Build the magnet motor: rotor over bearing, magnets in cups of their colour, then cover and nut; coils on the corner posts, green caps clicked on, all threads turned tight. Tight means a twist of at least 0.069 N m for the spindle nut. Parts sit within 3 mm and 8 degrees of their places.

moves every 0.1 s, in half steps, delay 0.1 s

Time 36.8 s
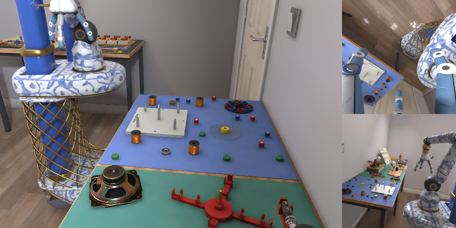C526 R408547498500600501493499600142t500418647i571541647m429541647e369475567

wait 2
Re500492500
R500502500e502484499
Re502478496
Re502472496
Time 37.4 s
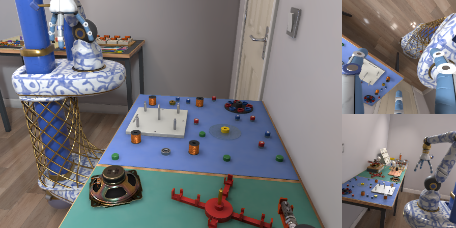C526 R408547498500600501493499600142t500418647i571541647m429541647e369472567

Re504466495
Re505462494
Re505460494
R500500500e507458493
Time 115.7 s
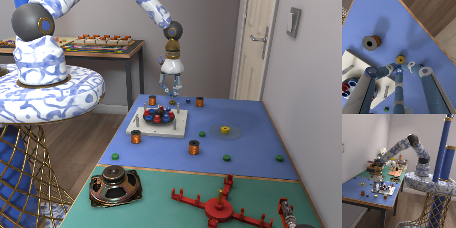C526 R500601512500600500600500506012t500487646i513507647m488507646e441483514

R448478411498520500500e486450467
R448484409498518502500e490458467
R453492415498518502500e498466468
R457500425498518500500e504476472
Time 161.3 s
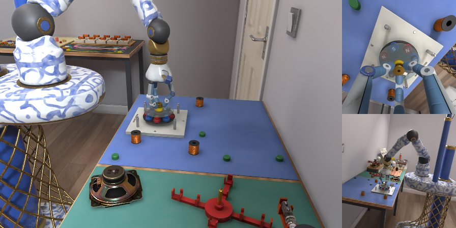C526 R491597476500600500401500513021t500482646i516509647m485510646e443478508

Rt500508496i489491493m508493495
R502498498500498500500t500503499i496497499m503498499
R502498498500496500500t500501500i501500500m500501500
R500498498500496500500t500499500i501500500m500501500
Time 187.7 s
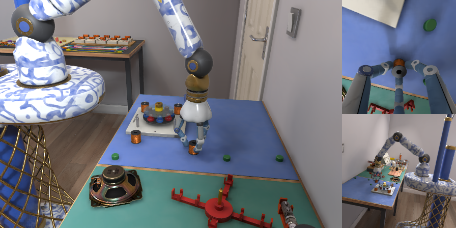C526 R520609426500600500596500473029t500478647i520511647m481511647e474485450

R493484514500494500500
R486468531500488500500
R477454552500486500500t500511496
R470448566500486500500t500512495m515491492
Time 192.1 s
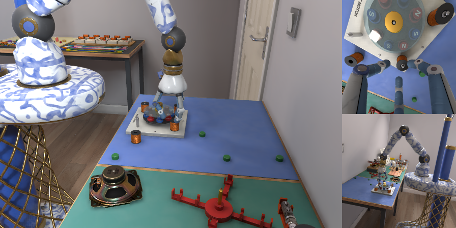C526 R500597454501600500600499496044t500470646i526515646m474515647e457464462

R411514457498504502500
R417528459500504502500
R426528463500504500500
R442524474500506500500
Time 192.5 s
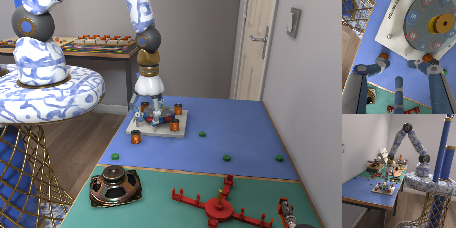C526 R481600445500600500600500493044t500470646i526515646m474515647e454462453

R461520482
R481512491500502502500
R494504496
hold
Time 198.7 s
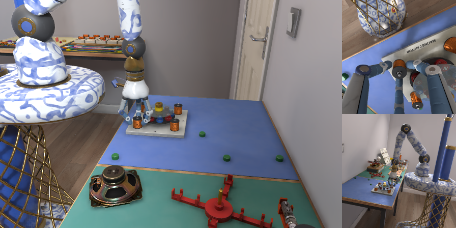C526 R473607460500600500587500549037t500474646i523514646m477514646e457465460

R500492500500502500500t500498501i501500500m499500500
R500470498500508500500
R497446490498512500500
R492426470498514500500
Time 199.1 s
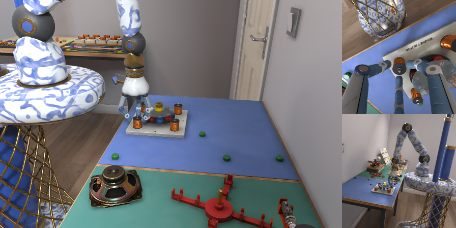C526 R472600459500600500590500545040t500472647i524514646m476514646e451460461

R489422451500514500500m499500500
R481442423500514500500
R476468405500514502500
R474494397500514502500
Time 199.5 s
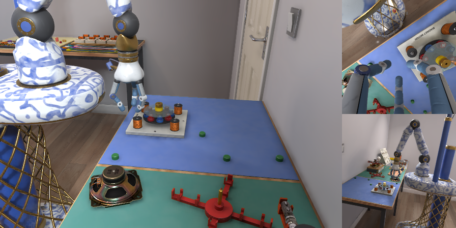C526 R468587444500600501594500535040t500472647i524514646m476514646e437451453

R473514395498516500500
R474536401498516500500
R477556413498514502500
R482570437498514502500
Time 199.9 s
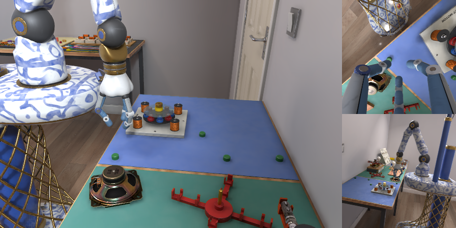C526 R463595423500600501597500524040t500472647i524514646m475514646e442456438

R490574461498516500500
R493564482498516498500
R498546494498512498500
R500522498500506500500
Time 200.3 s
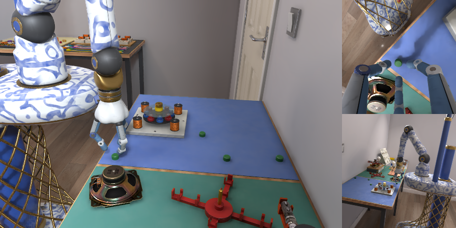C526 R461609417500600500599500513040t500472647i524514646m475514646e451466425

R500506500500502500500
hold
hold
R500512500t500504500i498499500m503499500
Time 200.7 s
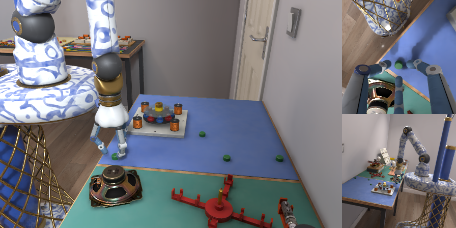C526 R461609417500600500599500512040t500472647i524514646m475514646e452467424

R498526500t500505500i496498500m504498500
R498522500t500505500
R500510500t500505500i496498500m504498500
Rt500505500i496498500m504498500
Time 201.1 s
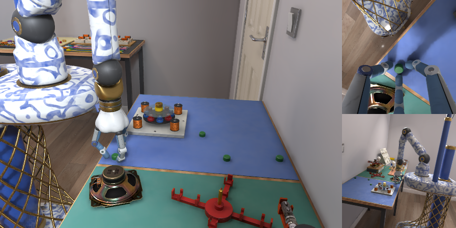C526 R461614417500600500599500512031t500477647i520512646m479512646e454471421

Rt500505500i496498500m504498500
Rt500505500i496498500m504498500
Rt500505500i496498500m504498500
Rt500505500i496498500m504497500
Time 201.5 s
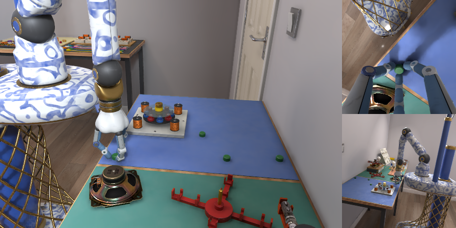C526 R461614417500600500599500512021t500483647i516510646m483510647e454471421

R500498502t500505500i496497500m504497500
R505488516t500503499i497498499m503498499
R510476533t500507496i491495495m509495495
R516468557t500512493i485491491m515491491
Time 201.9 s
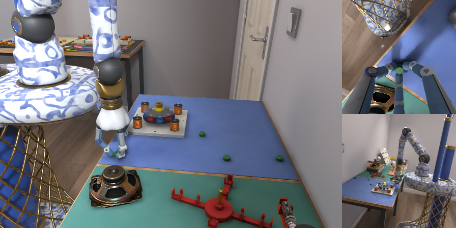C526 R462611421500600500599500512017t500485647i515509647m485509647e454468426

R519466573t500513493i484491490m517490490
R521466581
R523466581i485492491
R523466581
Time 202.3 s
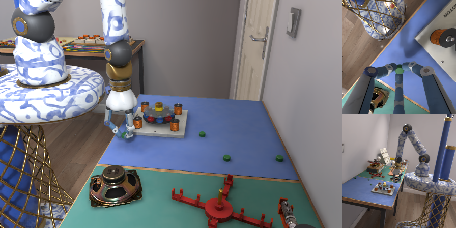C526 R467603438500600500599500512016t500486646i514508646m485509646e453461445

R523468581
R521470575500500500500
R518474567
R515482553e481494555
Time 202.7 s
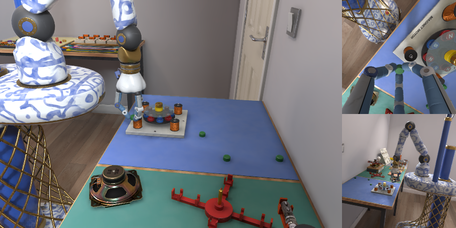C526 R471597455500600500599500512016t500486646i514508646m485509646e447457463

R512490537e488498539
R507496520e495500516
R502498506e498500502
hold
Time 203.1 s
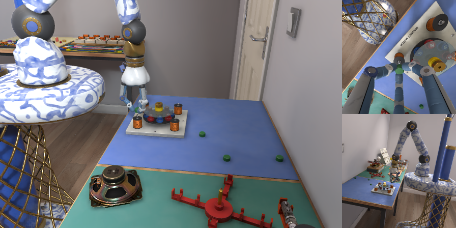C526 R473595460500600500599500512016t500486646i514508646m485509646e446457468

hold
R498514500
R496526502
R496524502
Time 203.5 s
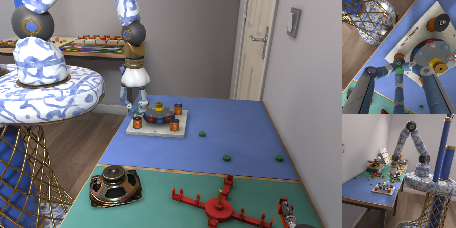C526 R473598461500600500599500512016t500486646i514508646m485509646e448459467

R498516500
R498510500
R500508500
hold
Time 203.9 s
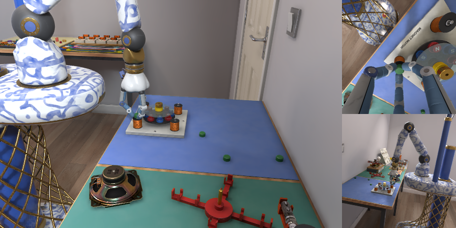C526 R472601461500600500599500512016t500486646i514508646m485509646e451461466

hold
hold
Rt500509496i488495494m512493493
Rt500503499i496498498m504497498
Rt500499500i501500500m499500500
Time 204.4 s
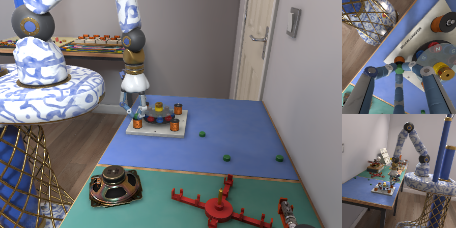C526 R472601461500600500599500512016t500486646i514508646m485509646e452461466

Rt500499500i501500500m499501500
Rt500498500i501501500m499501500
Rt500498500i502501500m498501500
Rt500493500i505503500m495503500
Rt500492500i506504500m494503500
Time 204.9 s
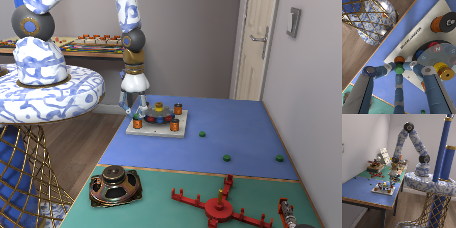C526 R472601461500600500599500512023t500482647i517510646m482511647e452461466

Ri504502500m496502500
hold
R500498500
R504484500
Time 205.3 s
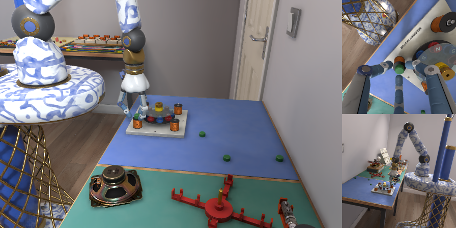C526 R472601461500600500599500512033t500476647i521512646m478513647e451461466

R512470501
R526476502
R536492504
R526508502
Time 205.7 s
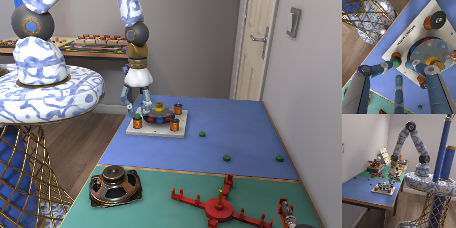C526 R478597461500600500599500512033t500476647i521512646m478513647e449459469

R508518501
R500522500
R500526500
R504524502
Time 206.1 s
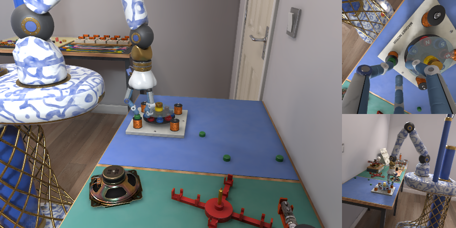C526 R478599461499600500599501512031t500479644i521512646m478513647e452461469

R506522502t500495504
hold
R508522501t500493505
Rt500492506
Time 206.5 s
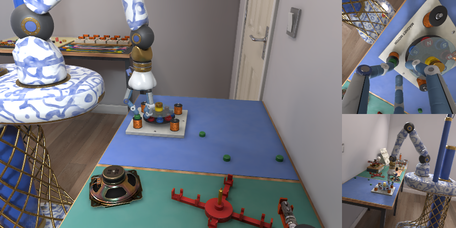C526 R478599461498600500599502512031t500479643i521512646m478513647e452462469

Rt500492506
R506520502t500491506
R506504502t500490506
R510488499t500490506
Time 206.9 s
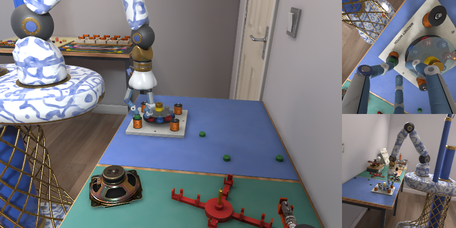C526 R479598461498600500599502512033t500477646i521512646m478513647e451461470

R521484487t500491504
R540486471t500498501
R564496458t500505497
R581508449t500506497
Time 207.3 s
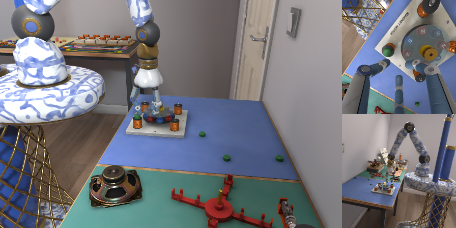C526 R487596455500600500599500512037t500470650i521512646m478513647e453462467

R587514442t500505497
R586518441
R586518441e551548477
R587520443e549552477
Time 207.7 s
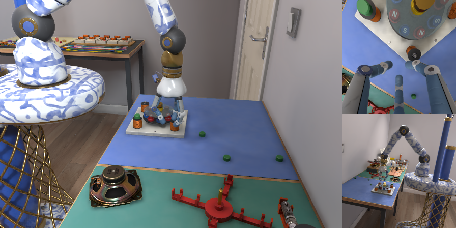C526 R507599442499600500599501512034t500475647i521512646m478513647e464472461

R587520443e546554471
R585520443e544558469
R587520444502500498500e542564467
R587520444
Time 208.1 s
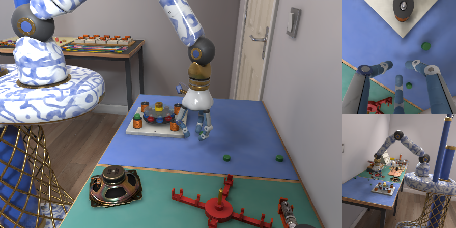C526 R526604429499600500599501512034t500475647i521512646m478513647e475485455

R579518447
R571518453
R556516464
R538514474
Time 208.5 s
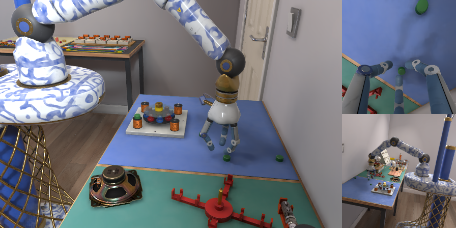C526 R542607419499600500599501512034t500475647i521512646m478513647e481500447

R519508487
hold
hold
hold
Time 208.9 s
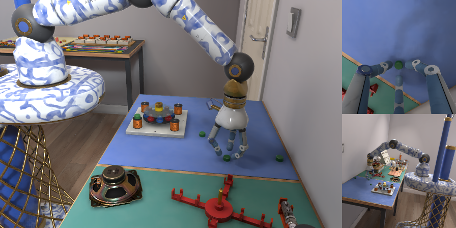C526 R544608417500600500599501512034t500475647i521512646m478513647e482503446

R500512500t500503500i498499500m502498500
R500524498t500505500i496498500m504497500
R500522498t500505500
R500510500t500505500i496498500m505498500
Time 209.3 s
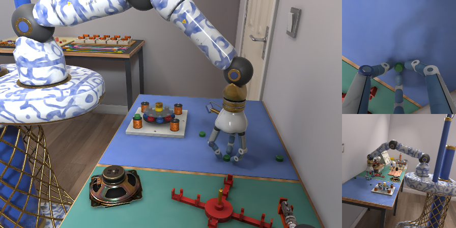C526 R544612417500600500599500512026t500479647i518511646m481511647e483506445

Rt500505500i496498500m505498500
Rt500505500i496498500m505498500
Rt500505500i496498500m505497500
Rt500501499i499499499m502499499
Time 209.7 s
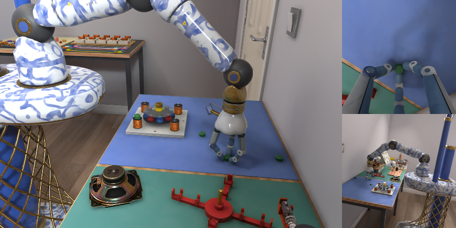C526 R544612417500600500599500512019t500484647i516509647m485509647e483506445

Rt500505497i493496496m508495496
R496500502t500510494i487492492m514492491
R487490513t500513494i484491491m516490490
R474478528
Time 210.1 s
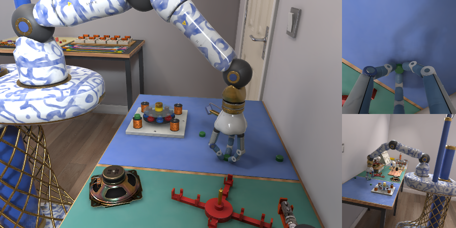C526 R543612418500600500599500512016t500485646i515508646m487508646e482504446

R459472543m515491491
R447470555m515492491
R442470562
R440472564
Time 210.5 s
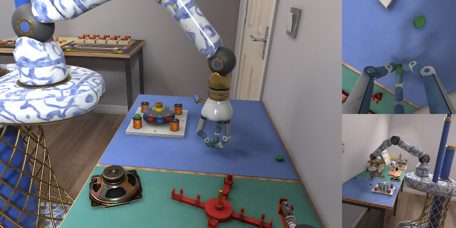C526 R532606430501600500599499512016t500485646i515508646m486508646e477489454

R440472562
R440472562
R440472562
R440472562e461456545
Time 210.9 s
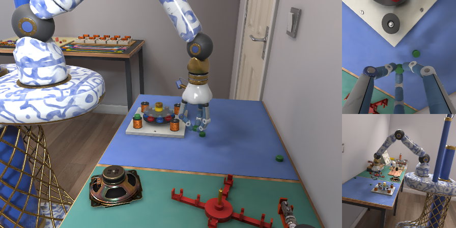C526 R518600444501600500599499512015t500485646i515508646m487508646e468477462

R443476558e461462543
R451480553e464468532
R462486540498500502500e473476522
R474492528e483484515
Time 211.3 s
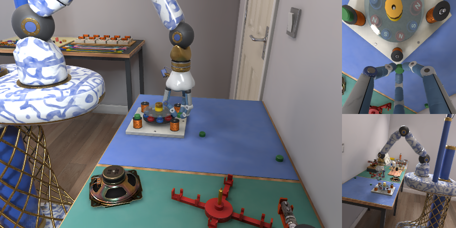C526 R507595455500600500599500512015t500485646i515508646m487508646e460469469

R487496515e491494509
R496498504e498498502
hold
hold
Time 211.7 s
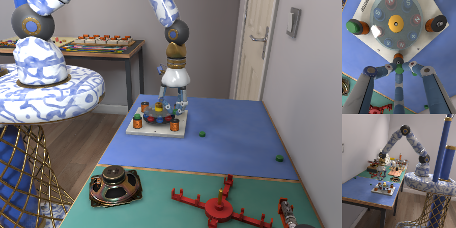C526 R506595457500600499599500512015t500485646i515508646m487508646e459468471

R498514496
R496526494
R498524496
R500516498
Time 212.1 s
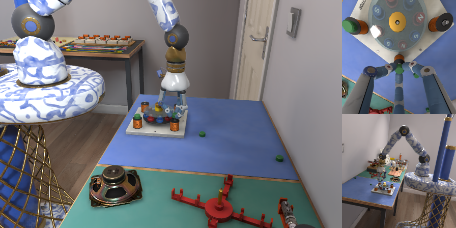C526 R505599457500600499599500512015t500485646i515508646m487508646e461470470

R500510500
R500508500
hold
hold
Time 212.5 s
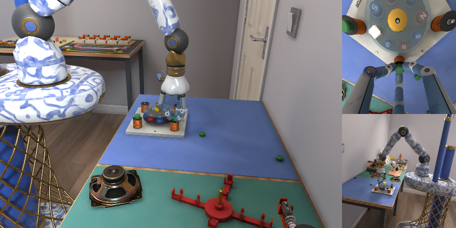C526 R505601457500600499599500512017t500485646i515509646m486508646e463471470

Rt500509496i488494494m512494494
Rt500503498i496498498m504498498
Rt500499500i501500500m499500500
Rt500499500i501501500m499500500
Rt500498500i501501500m499501500
Rt500498500i502501500m498501500
Rt500493500i505503500m495503500
Rt500493500i506503500m494503500
Ri504502500
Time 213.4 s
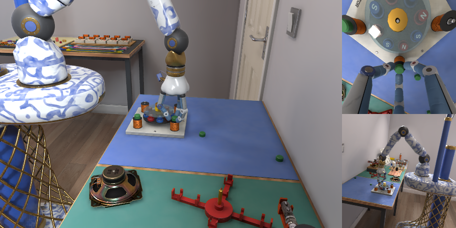C526 R505601457500600499599500512028t500478646i520511646m481511646e463471470

R500500500
R500498500
R504482502
R510470501
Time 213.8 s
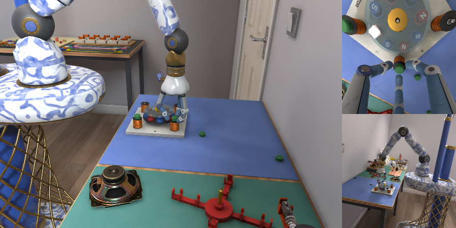C526 R505599457500600499599500512033t500476646i522512646m479512646e462470470

R524476504
R536492506
R526510502
R508518500
